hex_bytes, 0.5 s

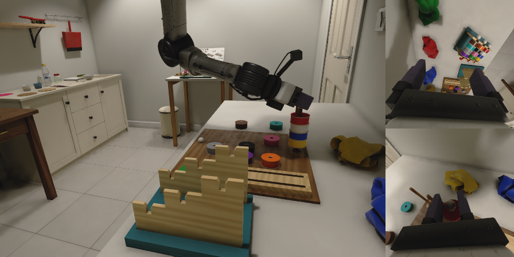R 302 177 658, 89 42 18, 20 -1 -98, 32. L 138 -46 4, 0 100 0, -95 0 32, 94. Base. Camera 356, -2 35 94, 100 6 0

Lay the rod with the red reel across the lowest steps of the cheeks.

8037FD7FC800800800FFF800800800800800800000800800800
